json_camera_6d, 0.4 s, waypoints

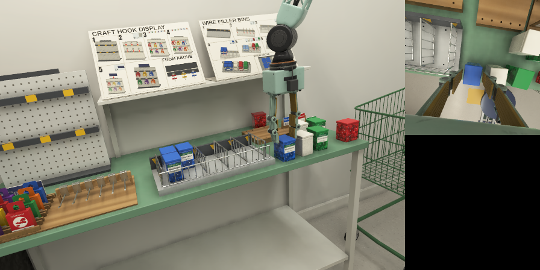R 308 -4 920, 12 94 32, 94 -22 27, 66. Base. Camera 425, -12 -94 -32
{"arm": {"position": [0.308, -0.004, 0.920], "rotation": [-0.322, -0.263, 0.910, 0.939, -0.215, 0.269], "gripper": 0.066}, "base": [0.000, 0.000, 0.000]}

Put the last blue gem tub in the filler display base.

{"arm": {"position": [0.308, -0.004, 0.920], "rotation": [-0.322, -0.265, 0.909, 0.939, -0.214, 0.270], "gripper": 0.043}, "base": [0.000, 0.000, 0.000]}
